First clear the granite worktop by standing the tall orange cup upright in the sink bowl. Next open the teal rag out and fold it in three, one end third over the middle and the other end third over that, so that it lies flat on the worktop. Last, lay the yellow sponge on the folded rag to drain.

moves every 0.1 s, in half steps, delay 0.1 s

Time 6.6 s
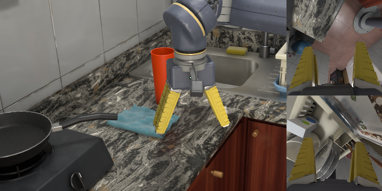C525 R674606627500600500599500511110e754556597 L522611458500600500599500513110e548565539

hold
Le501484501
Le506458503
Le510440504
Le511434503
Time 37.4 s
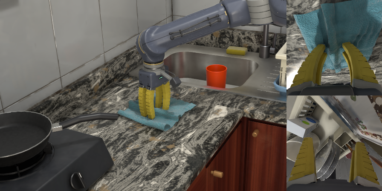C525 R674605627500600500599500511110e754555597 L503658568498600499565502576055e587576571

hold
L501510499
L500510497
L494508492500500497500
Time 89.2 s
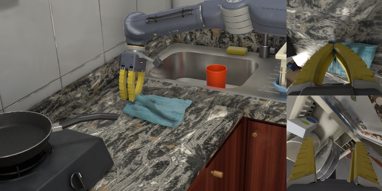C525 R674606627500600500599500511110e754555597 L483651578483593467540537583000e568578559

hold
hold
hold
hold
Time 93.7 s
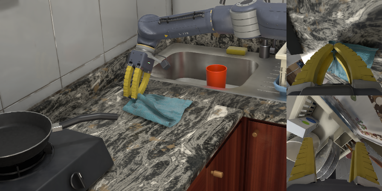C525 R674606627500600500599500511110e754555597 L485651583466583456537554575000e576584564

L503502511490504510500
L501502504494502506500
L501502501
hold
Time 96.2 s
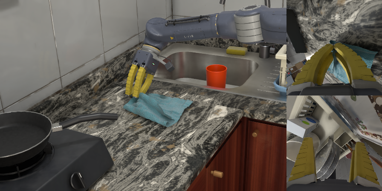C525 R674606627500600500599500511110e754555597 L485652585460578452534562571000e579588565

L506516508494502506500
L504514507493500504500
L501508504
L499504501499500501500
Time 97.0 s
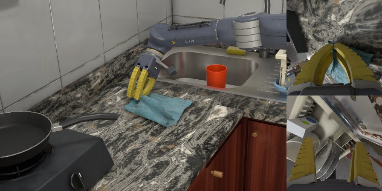C525 R674606627500600500599500511110e754555597 L486655586456573448532567567000e578593564

hold
hold
L500500500500500500517
hold
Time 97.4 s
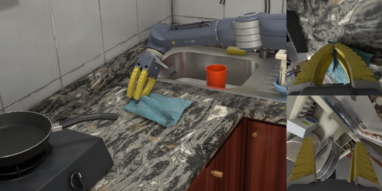C525 R674606627500600500599500511110e754555597 L486655586456573448532567567000e578593564

hold
hold
hold
hold
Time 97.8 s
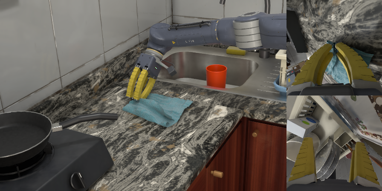C525 R674606627500600500599500511110e754555597 L486655586456573448532567567008e578593564

hold
hold
hold
L504496507
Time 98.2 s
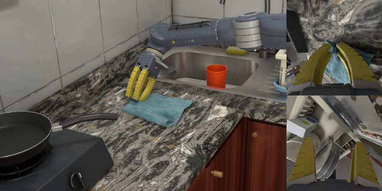C525 R674606627500600500599500511110e754555597 L486654586456573448532567567017e578593564

L510486518
L512472522507500496500
L512464517517500491500e532446528
L516464501524502487500
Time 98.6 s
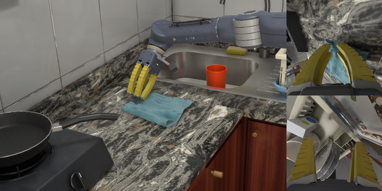C525 R674606627500600500599500511110e754555597 L488653589456574449533566567018e578591564

L521472484525504480500
L525484468525504477500
L528492460524506476500
L532494458522508474500
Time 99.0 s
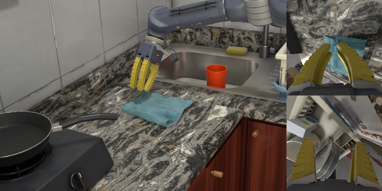C525 R674606627500600500599500511110e754555597 L492646586466588466542547578018e588574571

L530494457524508473500e489408489
L529496456524506473500e474408478
L530496457524506473500
L529496461521506476500
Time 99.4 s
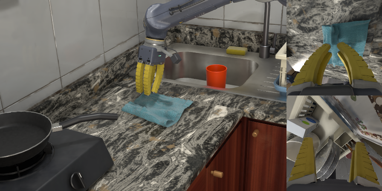C525 R674606627500600500599500511110e754555597 L498645577482597484553523581018e587556570

L525496466518506479500
L518496476514506483500
L511496483510504487500
L506498491
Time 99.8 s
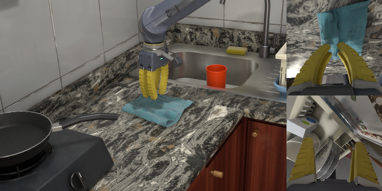C525 R674606627500600500599500511110e754555597 L504644570497600498559503580018e580543563

L501500496503500497500
hold
hold
L492504506499498501534
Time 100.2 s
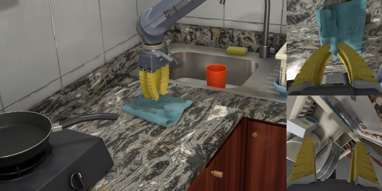C525 R674606627500600500599500511110e754555597 L504644569500600501560499580018e578541562

L479512516497494500500
L465520527497492500500
L454526533499490501500
L450530538499490501500e462566488
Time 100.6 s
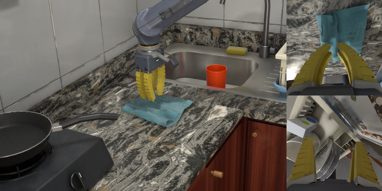C525 R674606627500600500599500511110e754555597 L500646572500600499557500582018e576547562

L451532536499490501500e460568484
L464538526500492503500e469562486
L480540514e481548490
L493538507501498501500e489532495
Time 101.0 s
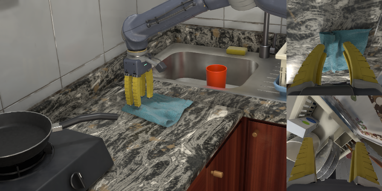C525 R674606627500600500599500511110e754555597 L491652579500600498552502585053e568561559

L496530501
L500516500
L500510500500500500497
L500508500500500500508
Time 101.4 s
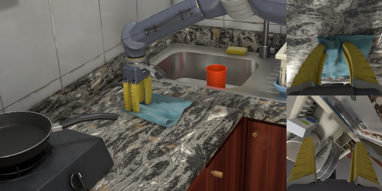C525 R674605627500600500599500511110e754555597 L490658580499600498551502586052e566566558

hold
L500508500499500501510
hold
L501508499497500500490
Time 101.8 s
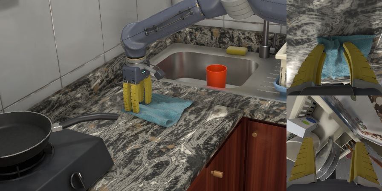C525 R674606627500600500599500511110e754555597 L490658580499600499551502586060e566566558

hold
hold
L503508500500500500510
hold
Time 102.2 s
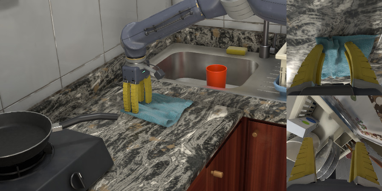C525 R674606627500600500599500511110e754555597 L490658580499600498551502586061e566566558

hold
hold
L500508500
hold
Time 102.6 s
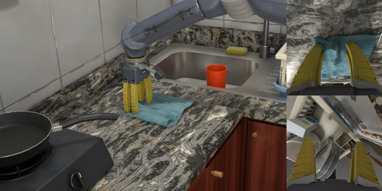C525 R674605627500600500599500511110e754555597 L490658580499600499551501586072e566566558

L501508499
L497510494
L496510490
L493510485500502500500
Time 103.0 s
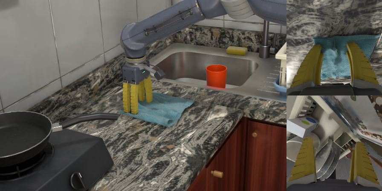C525 R674606627500600500599500511110e754555597 L490658580499600499551501586073e566566558

L493510485
L494510489
hold
L497510494
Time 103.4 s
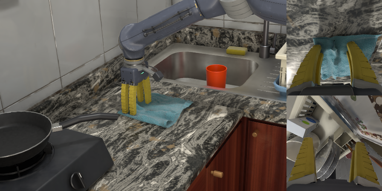C525 R674605627500600500599500511110e754555597 L488658578499600500552501586073e565565557

hold
hold
L500508494
hold
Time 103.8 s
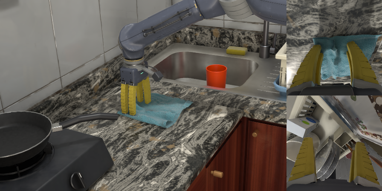C525 R674606627500600500599500511110e754555597 L488658578499600500552501586073e565565557

L500506497
L500504497
hold
L500500497
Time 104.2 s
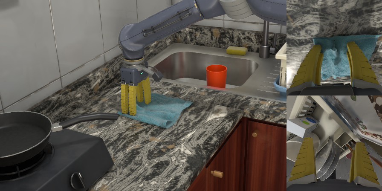C525 R674606627500600500599500511110e754555597 L488658578499600500552501586073e565565557

L500486497
L504472499
L528460502
L555458506
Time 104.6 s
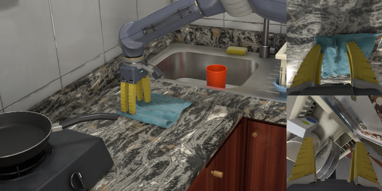C525 R674606627500600500599500511110e754555597 L488655577499600499552501586073e566563557

L574464507e564436534
L575474506e563444530
L559484505e548462522
L541490504
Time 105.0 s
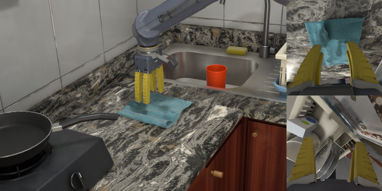C525 R674606627500600500599500511110e754555597 L502648579499600500552501586073e578550564

L520496500
hold
L500500500
hold
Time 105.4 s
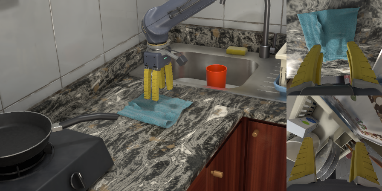C525 R674606627500600500599500511110e754555597 L507647579499600499552501586073e583547566

L501500501500500500460
L506504511500500500460
L512508522501502499460
L520514539
L526518548501504499500
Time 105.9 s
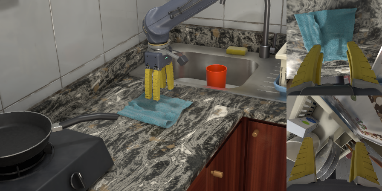C525 R674606627500600500599500511110e754555597 L508647581499600499552501586073e584548567

L529522550500506500460
L525524543500504500500
L515530528
L506534514
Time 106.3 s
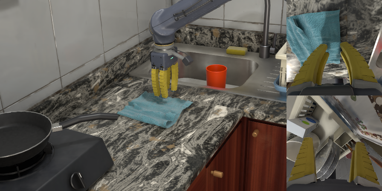C525 R674606627500600500599500511110e754555597 L513651590500600500555500584036e588554570

L501534504
L500526500e501528504
L499514499e504520504
L500506500
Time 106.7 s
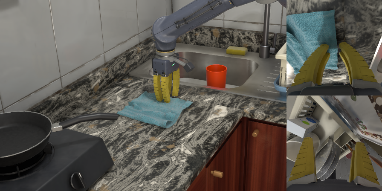C525 R674606627500600500599500511110e754555597 L515659593500600500555500584028e588560571

hold
hold
L503506503501502499471
L506506506
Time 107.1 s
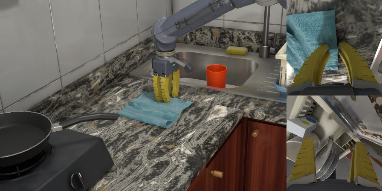C525 R674606627500600500599500511110e754555597 L515659593500600500555500584028e589561571

L507508510
L510508513
L509508511
L506506508
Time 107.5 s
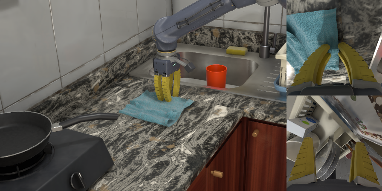C525 R674606627500600500599500511110e754555597 L516659595500600500555500583015e590561572

L504504504
hold
L501504501
hold
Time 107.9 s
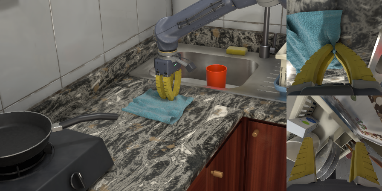C525 R674606627500600500599500511110e754555597 L517659596500600500555500583001e590562572

hold
hold
L497492494504500496500
L494478489510498493500
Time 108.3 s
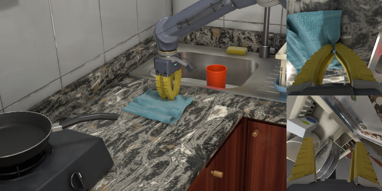C525 R674606627500600500599500511110e754555597 L517659596501600500556499583000e590562572

L486460478518498490500
L481448471522498486500
L474452461527498481500
L470462457531498480500
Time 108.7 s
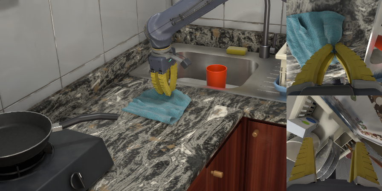C525 R674606627500600500599500511110e754555597 L513651591509599514554484583000e583552568

L467476451532498478500e414466433
L464486445532500478500e413486429
L461502440532498478500e410506424
L459512438532498481500e413526424
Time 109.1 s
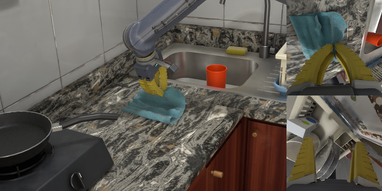C525 R674606627500600500599500511110e754555597 L506646580523590536548457576000e566544554

L462522441529498481500e421542429
L467526448527498484500e435556443
L474524461520498488500e458556462
L483518475513500493500e477546481
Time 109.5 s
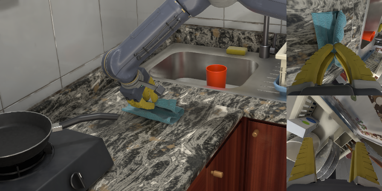C525 R674606627500600500599500511110e754555597 L499651568533577554540437566000e550552539

L491508489e489526492
L497504494
hold
hold
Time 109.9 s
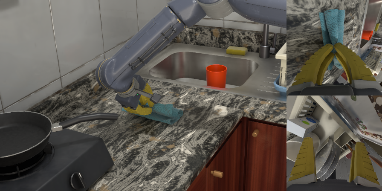C525 R674606627500600500599500511110e754555597 L497652566535575557539433563000e546558537

hold
hold
hold
hold
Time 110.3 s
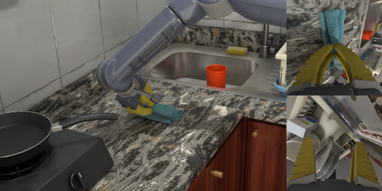C525 R674606627500600500599500511110e754555597 L497653566535575557539433564000e546558537

hold
hold
hold
hold
L500498500501500499517
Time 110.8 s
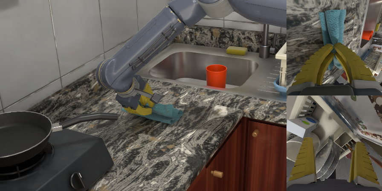C525 R674606627500600500599500511110e754555597 L497653566535575557539434564000e547558537

hold
L499496499
L497494494
L490492485
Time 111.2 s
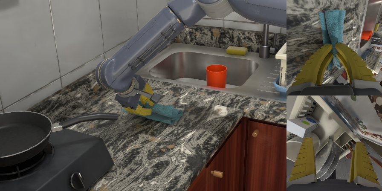C525 R674606627500600500599500511110e754555597 L497652566535574557539433563006e546558536

L485490475499500501500
L484482473493500504500
L487474479486500509500
L491470489478500514500
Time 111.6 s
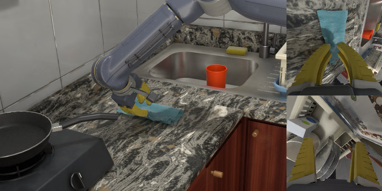C525 R674606627500600500599500511110e754555597 L494649561534577554540436565018e545556535

L499472496472500517500
L506478508471502519500
L510486515471502519500
L514494522469502520500
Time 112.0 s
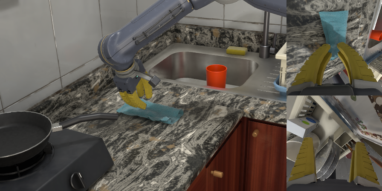C525 R674606627500600500599500511110e754555597 L494643561523589538548455576018e554551545

L517496528468500519500
L520500531468500519500
L519502529471502519500e573522557
L519502527473502516500
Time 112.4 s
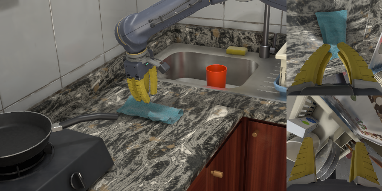C525 R674606627500600500599500511110e754555597 L497643565512597519552477582018e570554560

L516500521478500514500
L510500515483500512500
L507500510487500507500
hold
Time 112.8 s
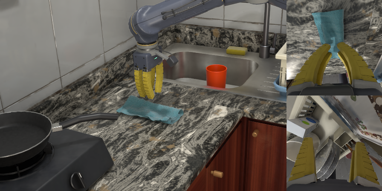C525 R674606627500600500599500511110e754555597 L501643570501600502554498584018e582559568

hold
L500500500
hold
L499500501
L487504510
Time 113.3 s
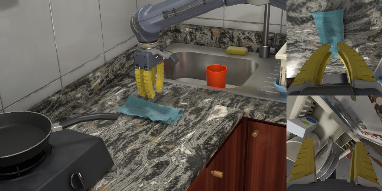C525 R674606627500600500599500511110e754555597 L501643571500600500554500584018e584560569

L475510520
L458516532
L447520540
L454528536
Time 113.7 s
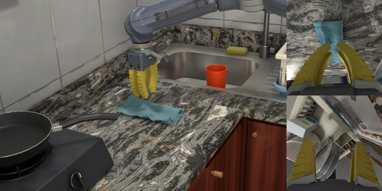C525 R674606627500600500599500511110e754555597 L496644575500600500554500584018e579564566

L469534526
L482538516
L490542507
L496540501
